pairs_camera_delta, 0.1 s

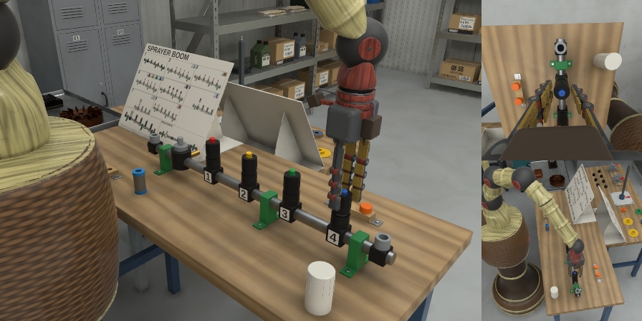R 192 63 823, -1 90 43, -68 31 -66, 42. Base. Camera 558, 0 -90 -43

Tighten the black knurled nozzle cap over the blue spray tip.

position x=+0 y=+0 z=+0 rotation rx=+0.6 ry=-26.3 rz=-12.7 | base forward=+0 left=+0 turn_left=+0.0
